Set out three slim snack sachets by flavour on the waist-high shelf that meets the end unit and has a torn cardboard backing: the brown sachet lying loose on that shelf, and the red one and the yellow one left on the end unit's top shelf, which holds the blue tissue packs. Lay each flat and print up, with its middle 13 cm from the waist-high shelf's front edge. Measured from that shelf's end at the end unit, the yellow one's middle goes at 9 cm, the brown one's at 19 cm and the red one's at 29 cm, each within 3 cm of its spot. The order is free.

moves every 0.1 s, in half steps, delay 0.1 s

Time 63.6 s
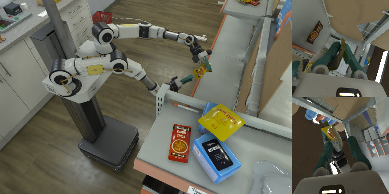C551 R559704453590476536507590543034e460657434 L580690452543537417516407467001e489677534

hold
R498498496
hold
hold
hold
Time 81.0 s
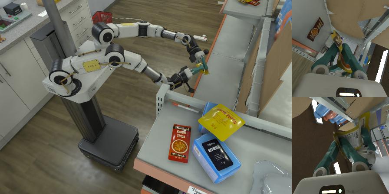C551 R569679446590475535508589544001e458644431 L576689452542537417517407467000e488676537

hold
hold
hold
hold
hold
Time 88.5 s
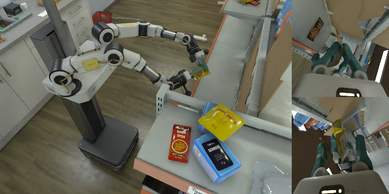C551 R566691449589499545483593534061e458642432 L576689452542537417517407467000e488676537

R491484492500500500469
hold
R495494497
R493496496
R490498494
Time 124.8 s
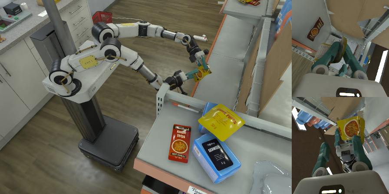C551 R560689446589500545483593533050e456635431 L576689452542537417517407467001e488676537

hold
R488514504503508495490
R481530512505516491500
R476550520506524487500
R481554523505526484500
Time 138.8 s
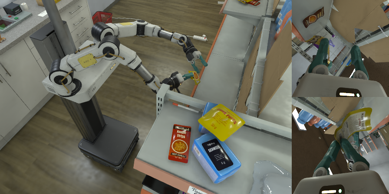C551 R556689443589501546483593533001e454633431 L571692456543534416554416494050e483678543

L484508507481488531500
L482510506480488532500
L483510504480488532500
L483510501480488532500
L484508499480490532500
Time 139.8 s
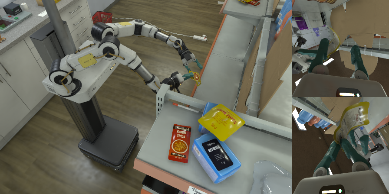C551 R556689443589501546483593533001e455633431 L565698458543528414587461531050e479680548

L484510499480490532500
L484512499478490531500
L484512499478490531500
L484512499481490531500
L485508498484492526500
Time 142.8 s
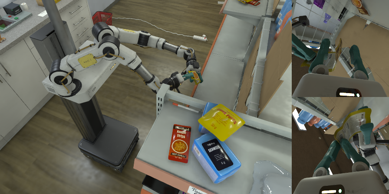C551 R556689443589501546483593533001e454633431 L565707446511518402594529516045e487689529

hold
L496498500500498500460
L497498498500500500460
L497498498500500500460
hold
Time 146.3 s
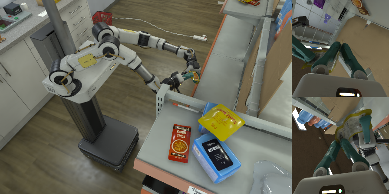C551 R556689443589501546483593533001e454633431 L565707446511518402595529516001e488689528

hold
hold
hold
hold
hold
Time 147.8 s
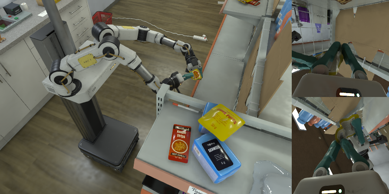C551 R556689443589500546483593533001e454633431 L569701448531530410594480526001e486684536

L507480504519494465500
L505480503519496465500
L505478503519502465500
L506474501518508467500
L504474500520514468500
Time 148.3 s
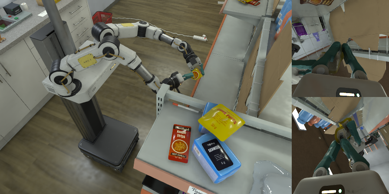C551 R556689443589500546483593533001e454633431 L572697449543533416583449522001e486678539

L503474499520514468500
L503472499520514468500
L503472499520514468500
L501472498520514468500
L499474497520514468500
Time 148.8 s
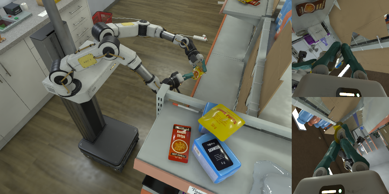C551 R556689443589501546483593533001e454633431 L573691449542536417568426502001e487675538

L499472494520514468500
L499472494518514467500
L497474493517514466500
L495474492517514466500
L494474491517514466500
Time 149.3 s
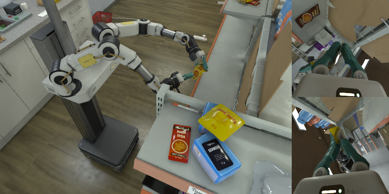C551 R556689443589500546483593533001e454633431 L574685448543537418544412483001e488673537

L494474491517516468500
L494476491515514472500
L495480492513512475500
L496488495508506484500
hold
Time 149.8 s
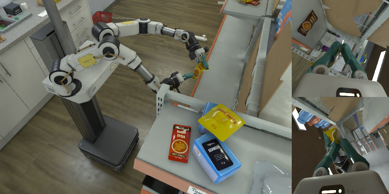C551 R556689443589500546483593533001e454633431 L573680446542537418518407467001e489671537

L496496500
hold
hold
hold
hold
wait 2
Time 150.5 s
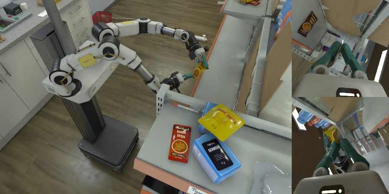C551 R556689443589500546483593533001e454633431 L573680446543537418518407467001e489671537

hold
hold
hold
hold
hold
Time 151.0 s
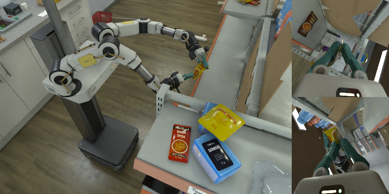C551 R556689443589500546483593533001e454633431 L573680446543537418518407467001e489671537

hold
hold
hold
hold
hold
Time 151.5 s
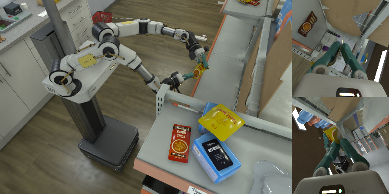C551 R556689443589500546483593533001e454633431 L573680446543537418518407467001e489671537

hold
hold
hold
hold
hold
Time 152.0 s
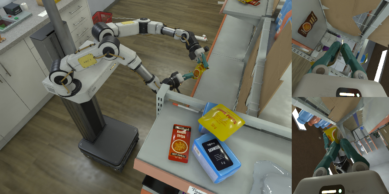C551 R556689443589500546483593533001e454633431 L573680446543537418518407467001e489671537

hold
hold
hold
hold
hold
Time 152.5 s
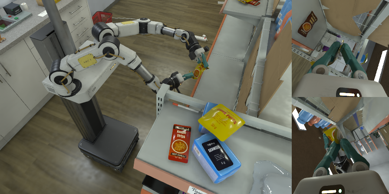C551 R556689443589500546483593532001e454633431 L573680446543537418518407467001e489671537

hold
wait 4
R504510500505504491500 L507502497
R513526501511508483534 L520506494
R524540503514510478500 L534512491
R531542500515512476500 L542514489
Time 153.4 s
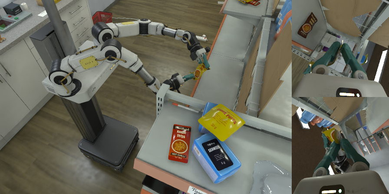C551 R558692443590493543490592537001e456637431 L576681446542537418518407467001e490671535

R534536498513512475500 L542514489
R537526497512510477500 L539512491
R541512502509508482500 L529508492
R543500506507506488496 L520506494
R540490508 L509502496
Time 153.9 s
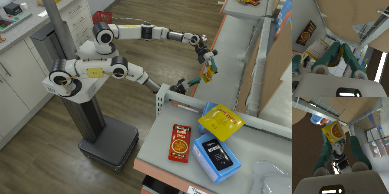C551 R568699444590473535509589545040e461660429 L586685443542537418517407467001e494673524

R531486507
R519488507
R509492505
hold
hold
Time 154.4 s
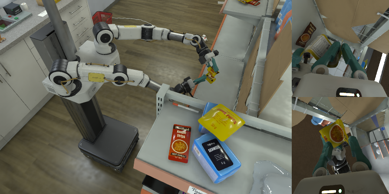C551 R575697446590471534511588546036e460672428 L587685443543537418517407467001e495673522

hold
R494496499500500500464
hold
hold
hold
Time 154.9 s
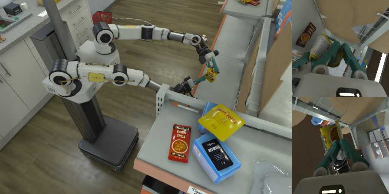C551 R575697446590472534510588546000e460672428 L587685443543537418518407467001e495673522

hold
hold
hold
hold
hold
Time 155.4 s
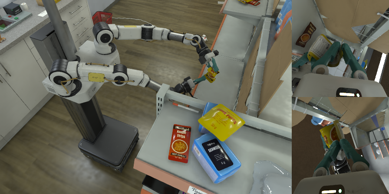C551 R575697446590472534510588546000e460672428 L587685443543537418518407467001e495673522

hold
hold
hold
hold
hold
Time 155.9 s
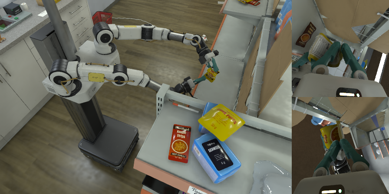C551 R575697446590472534510588546000e460672428 L587685443543537418518407467001e495673522

hold
hold
hold
hold
hold
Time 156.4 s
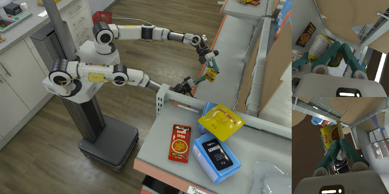C551 R575697446590472534510588546000e460672428 L587685443543537418518407467001e495673522

hold
hold
hold
hold
hold
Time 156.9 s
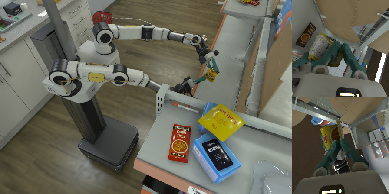C551 R575697446590472534510588546000e460672428 L587685443543537418518407467001e495673522

hold
hold
hold
hold
hold
hold
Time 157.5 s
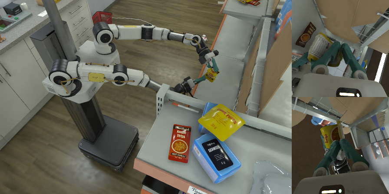C551 R575697446590472534510588546000e460672428 L587685443543537418518407467001e495673522

hold
hold
hold
hold
hold
hold
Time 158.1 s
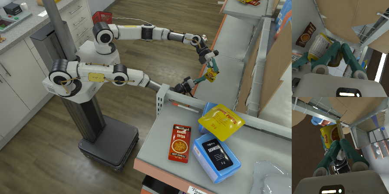C551 R575697446590472534510588546000e460672428 L587685443543537418518407467001e495673522

hold
hold
hold
hold
hold
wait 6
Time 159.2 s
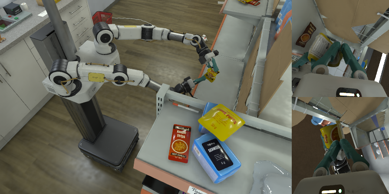C551 R575697446590472534510588546000e460672428 L587685443543537418518407467001e495673522

hold
hold
hold
hold
hold
hold
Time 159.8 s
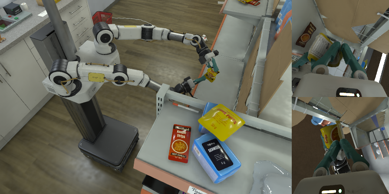C551 R575697446590472534510588546000e460672428 L587685443543537418518407467001e495673522

hold
hold
hold
hold
hold
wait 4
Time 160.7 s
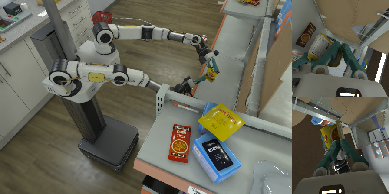C551 R575697446590472534510588546000e460672428 L587685443543537418518407467001e495673522

hold
R493498496497500501530
R492498490 L495496497
R494498482496496502500 L483496494
R496500476498492503528 L470496491
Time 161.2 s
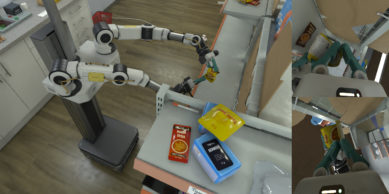C551 R575697445590472534510589545000e460670428 L587685443543537418518407467001e495673522

R492496483498490503500 L456494487
R483488497498488503500 L449492483500502500500
R482484506498490503500 L455494486
R487486506499492502500 L466496491
R492492502499496502500 L480498495
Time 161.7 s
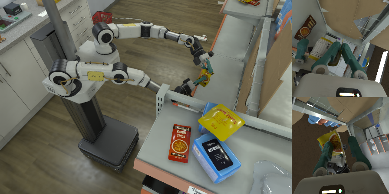C551 R573696443588476541504590544034e461666426 L578684440543537418517407467001e492672529

hold
hold
hold
hold
R496496500500500500466
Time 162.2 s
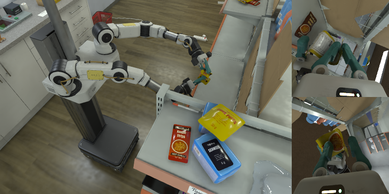C551 R572696443587477543502590543034e461665426 L576684440542537417517407467001e492672531

hold
hold
hold
hold
hold
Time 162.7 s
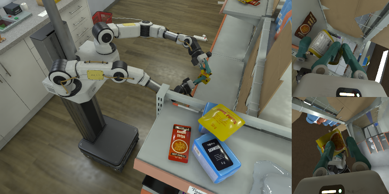C551 R572696443587477543502590543026e461665426 L576684440542537417517407467001e492672531

hold
hold
hold
hold
hold
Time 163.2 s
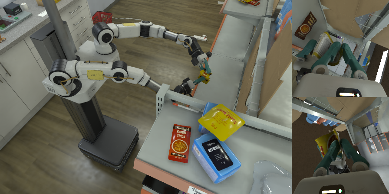C551 R572696443587477543502590543001e461665426 L576684440542537417517407467001e492672531

hold
hold
hold
hold
hold
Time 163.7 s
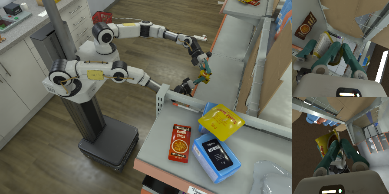C551 R572696443587477543502590543001e461665426 L576684440542537417517407467001e492672531

hold
hold
hold
hold
hold
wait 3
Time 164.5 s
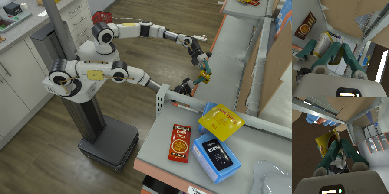C551 R572696443587477543502590543001e461665426 L576684440542537417517407467001e492672531

hold
hold
hold
hold
hold
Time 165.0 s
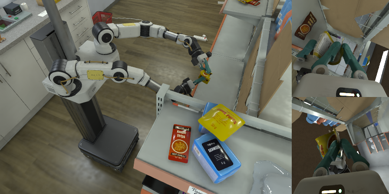C551 R572696443587477543502590543001e461665426 L576684440542537417517407467001e492672531

hold
hold
hold
hold
hold
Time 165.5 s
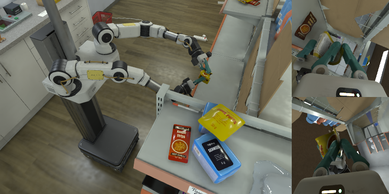C551 R572696443587477543502590543000e461665426 L576684440542537417517407467001e492672531

hold
hold
hold
hold
hold
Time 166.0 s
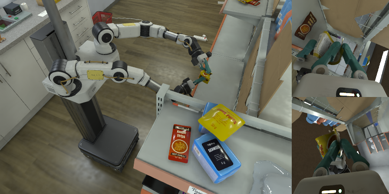C551 R572696443587477543502590543001e461665426 L576684440542537417517407467001e492672531

L502500501502498497500
L510502504501496494500
L513506506503494492500
L513506506504494493500
L510506506504496493500
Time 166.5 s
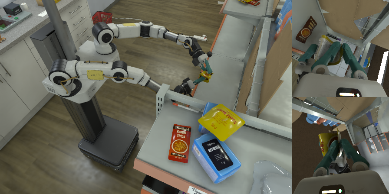C551 R572696443587477543502590543001e461665426 L578685441546537419515407466001e492672530

L509506505503496495500
L504508505503498495500
L500510504503500495500
L494512506504502493500
L492512505503502492500
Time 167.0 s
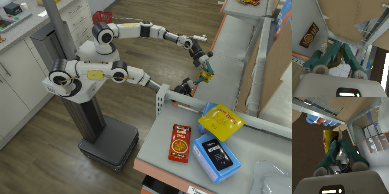C551 R572696443587477543502590543001e461665426 L581688442549537421512408464001e492673530

L492512505501502494500
L493512503503502495500
L493512503503502495500
L495514504503502495500
L494516506501502498500
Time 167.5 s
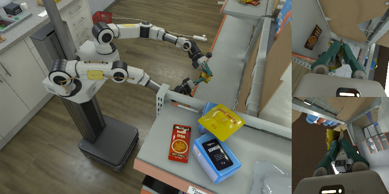C551 R572696443587477543502590543001e461665426 L580691444549537421506408461001e491675531

L493518507499500502500
L491520506498498503500
L491520506498498503500
L491520506498498503500
L492518505
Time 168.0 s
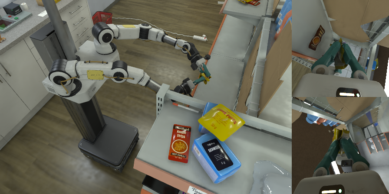C551 R572696443587477543502590543001e461665426 L579696445549537421508408462001e490678532

L501506503503504495500
L510490504509508485500
L513480501513510480500
L514476500514510478500
L513474498514510478500
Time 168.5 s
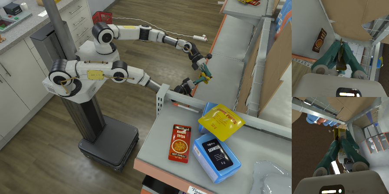C551 R572696443587477543502590543001e461665426 L581696446549537421499410457001e490679531

L513472498514510478500
L510472495514508478500
L510472495514508478500
L507470493514510478500
L506472494512508481500
